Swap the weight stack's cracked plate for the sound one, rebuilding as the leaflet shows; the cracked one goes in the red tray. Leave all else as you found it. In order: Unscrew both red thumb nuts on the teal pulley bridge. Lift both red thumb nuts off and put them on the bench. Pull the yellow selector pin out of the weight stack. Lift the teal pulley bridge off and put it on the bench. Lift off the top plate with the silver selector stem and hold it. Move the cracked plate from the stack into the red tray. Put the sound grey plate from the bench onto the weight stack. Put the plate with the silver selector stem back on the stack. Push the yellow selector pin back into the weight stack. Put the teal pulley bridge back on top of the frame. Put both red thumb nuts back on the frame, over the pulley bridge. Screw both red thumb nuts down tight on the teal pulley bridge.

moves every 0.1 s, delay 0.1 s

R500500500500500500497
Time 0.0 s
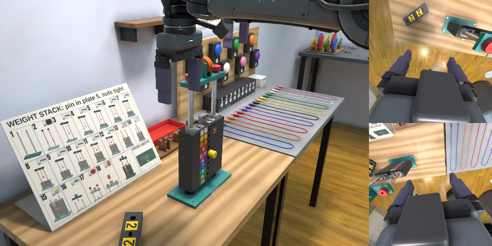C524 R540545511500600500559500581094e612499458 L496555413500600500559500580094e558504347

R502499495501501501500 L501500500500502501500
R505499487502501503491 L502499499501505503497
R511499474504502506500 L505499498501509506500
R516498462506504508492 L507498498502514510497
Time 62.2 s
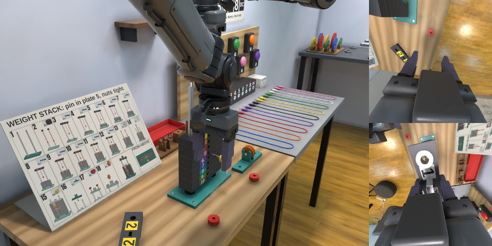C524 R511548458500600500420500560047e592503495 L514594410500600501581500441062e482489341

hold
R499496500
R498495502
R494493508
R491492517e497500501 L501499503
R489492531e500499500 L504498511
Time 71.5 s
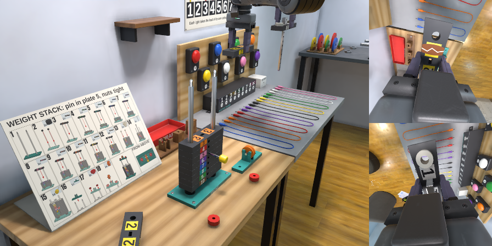C524 R602540591501600500419500558047e683491561 L551557552500600500581500442047e570505464

B500465501
B500473501
B500481500
B501491500
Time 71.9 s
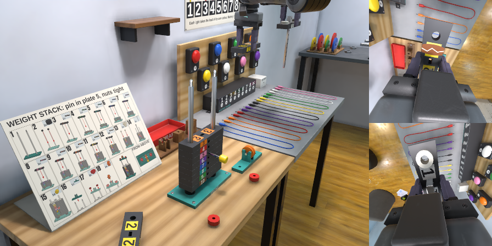C524 R610540603501600500419500558047e692491574 L559557564500600500582500442047e579505477

hold
hold
hold
hold
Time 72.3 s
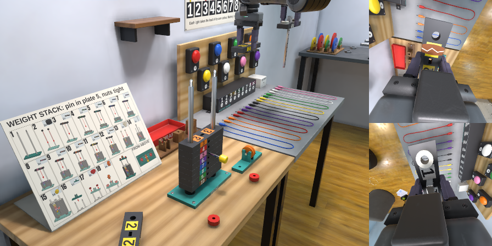C524 R610541603500600500419500558047e694491576 L559557564499600500582500442047e580505478

hold
hold
hold
R500499501e501503502 L500500501e501503500
R500505501e501508502 L500505501e501509500
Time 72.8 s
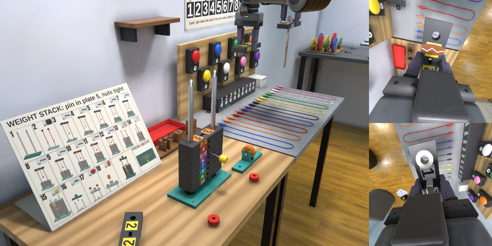C524 R610541604500600500419500558047e694491576 L559557564500600500582500442047e581505478

R500511500e501515502 L500511500e502515501
R499516500e500519502 L499516500e502519501
R499520501e500521500 L499521501e500521500
R499523501e499521498 L500524501e498521500
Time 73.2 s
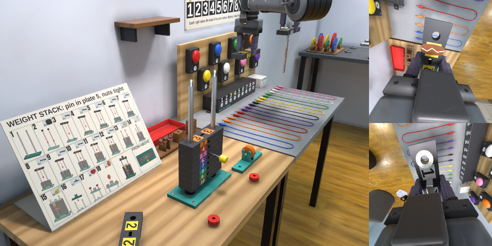C524 R610548604501600500419500558047e694497576 L559565564500600500582500442047e580510478

R500520501e500520500 L500521501e500521500
R500517501e501520502 L500517501e501520500
R500516501e501520502 L500516501e502520500
R499517501e501520502 L500518501e502520500
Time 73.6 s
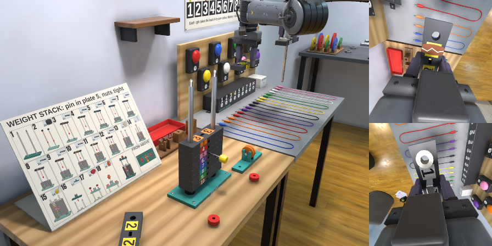C524 R610558604500600500419500558047e693506575 L559575564500600500582500442047e580520478

R500515500e501520503 L499517500e502520501
R500515501e501520503 L499516501e502520501
R500516501e501520502 L500516501e502520500
R499517501e500520502 L500517501e501520500
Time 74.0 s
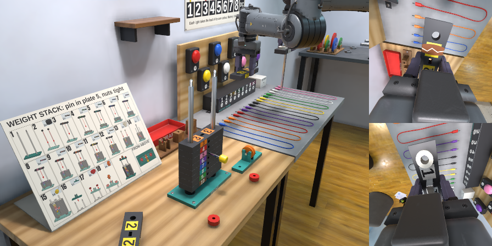C524 R610567604501600500419500558047e693515576 L559584564500600500582500442047e580529478

R499516501e500520502 L500516501e501520500
R499516501e501520502 L499516501e502520501
R500517501e501520502 L499517501e502520501
R500516501e501520502 L500517501e502520500
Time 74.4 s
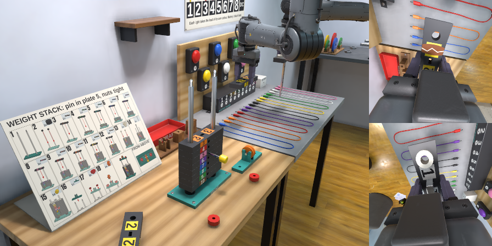C524 R610576604500600500419500558047e693524576 L559593564499600500582500442047e580537478

R500515501e501520503 L500516501e502520500
R499512501e501520505 L500513501e503520501
R499507501e501515505 L500508501e504516501
Re501507501 Le502508501
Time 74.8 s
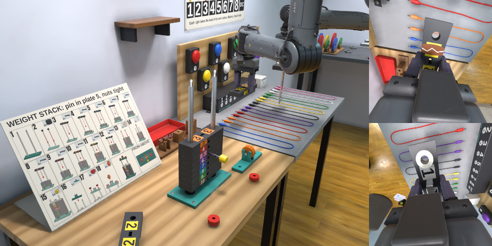C524 R610584604501600500419500558047e693533576 L559601564500600500582500442047e580547478

R500497501
L499497501
hold
hold
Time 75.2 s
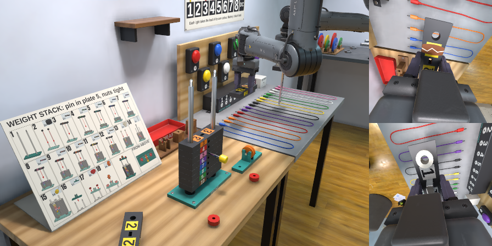C524 R610584604500600500419500558047e694535576 L559601564500600500582500442047e581548478

L491500497
L480502492
L466506486
L456508482
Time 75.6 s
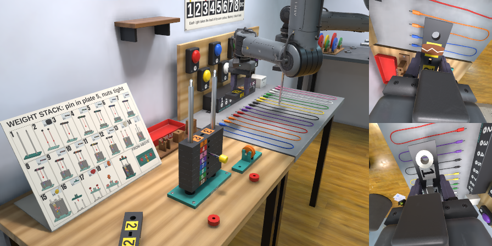C524 R610584604500600500419500558047e694535576 L553603562500600500581500442047e581548478

L451510479500501500500
L450510478
L449510478
L449510478
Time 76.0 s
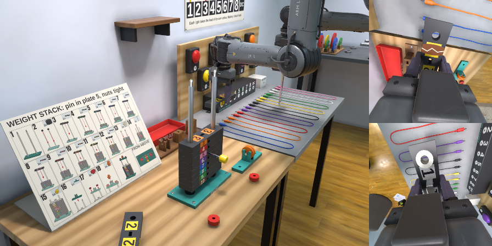C524 R610584604500600500419500558047e694535576 L532608552500600500581500441047e579548477

L449509478
L449509478500501500500
L448510481
L447511484
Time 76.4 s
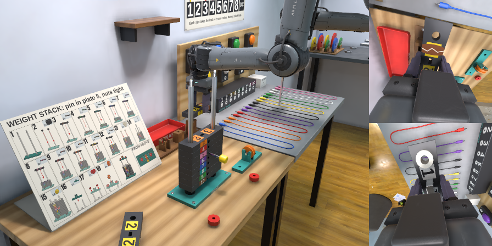C524 R611584604501600500419500558047e694535576 L510614542501600500580500440047e573549480

L446512491
L446513499
L447513508
L450512513
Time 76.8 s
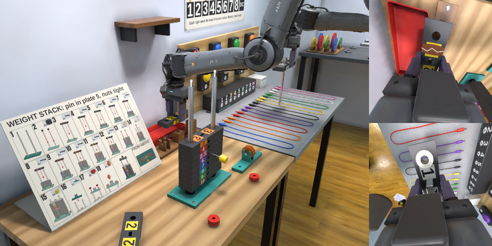C524 R610584604501600500419500558047e694535576 L488622539501600500580499440047e556546484

L460509512
L473505509
L487501504
L495497502
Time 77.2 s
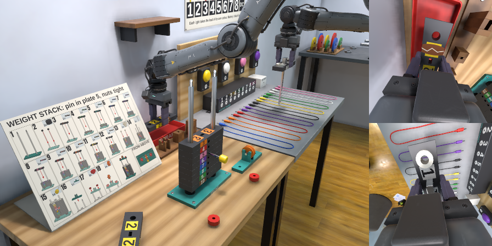C524 R610584604500600500419500558047e694535576 L473627543500600500580500440047e538539492

hold
hold
hold
hold
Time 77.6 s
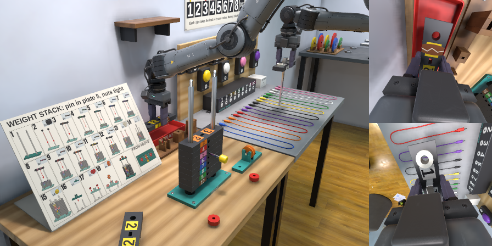C524 R610584604501600500419500558047e694535576 L473627543500600500580500441047e537538492

L498497500
L497497501
hold
hold
hold
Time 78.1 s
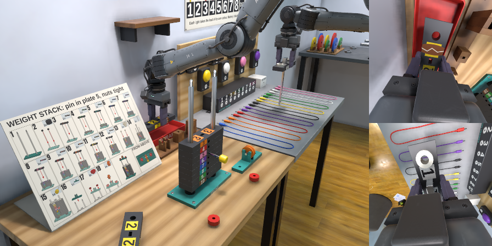C524 R610584604501600500419500558047e694535576 L473627543500600500580500441047e536538492

L498503502500502500500
L497509503500503500500
L497513503500503500500
L497515502
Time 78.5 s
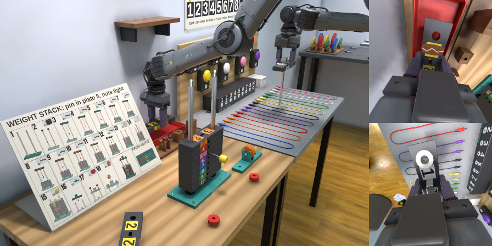C524 R611584604501600500419500558047e694535576 L472630544500600500579500439047e534536494

L498516501
L499515501
L499513502
L499513502500500501510
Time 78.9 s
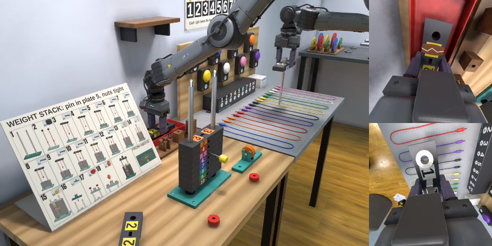C524 R610584604501600500419500558047e694535576 L472638544500600500578500438047e530533499

L498507501500500501509
hold
hold
hold
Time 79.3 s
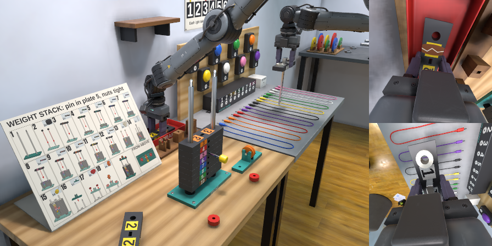C524 R610584604501600500419500558047e694535576 L472641544500600500578500438047e527529503

hold
hold
hold
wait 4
L501500500
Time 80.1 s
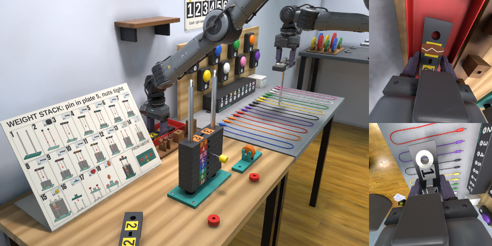C524 R610584604500600500419500558047e694535576 L472641544500600500578500438056e528530503

hold
hold
hold
L501491501
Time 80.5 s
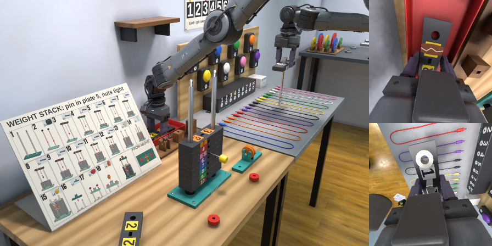C524 R610584604500600500419500558047e694535576 L472641544499600500578500438056e528530502

L501481501
L504471498
L508464496501500499500
L521466489
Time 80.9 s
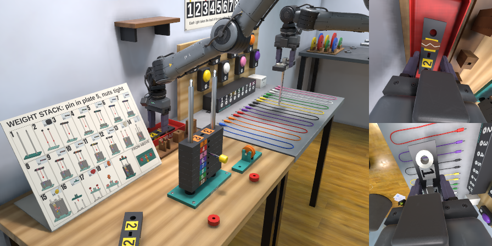C524 R610584604500600500419500558047e694535576 L473632544499600500578500437056e533535494

L533472481500500500503
L542477477
L544480476500498499500
L543483475500495499500
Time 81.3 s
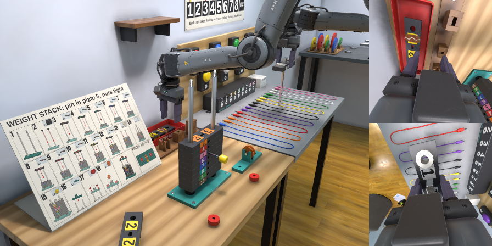C524 R610584604501600500419500558047e693535576 L488619535499600501578501438056e551545483

L544487475499492500504
L546490473499490500500
L546493473500488499500
L546494473500487499500
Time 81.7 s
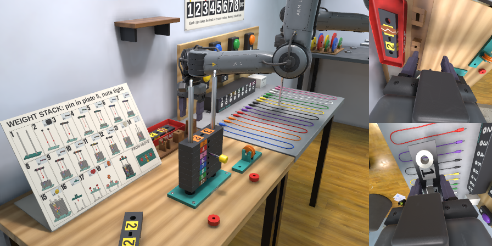C524 R610584604500600500419500558047e694535576 L507614524499600500585501448060e574549476

L545494473500487499500
L545493473500487499503
L546493474500487500500
L546494474499487500500
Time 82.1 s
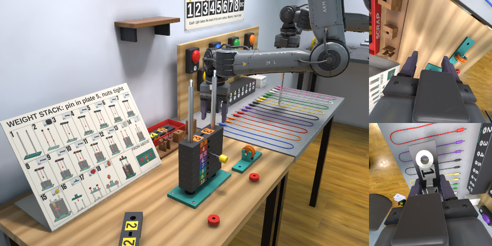C524 R610584604500600500419500558047e694535576 L527611512500600501594501466063e596545467

L545494473500487499500
L544494473500487500500
L545494474500487500500
L543493473500488500503e514460445
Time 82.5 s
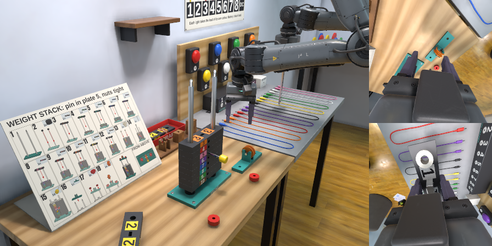C524 R610584604501600500419500558047e694535576 L548608500499600500599501485063e611534448

L541494476500488499500e503459446
L533496482500491499500e491467454
L521497488501494500500e487476467
L510498495e494488484
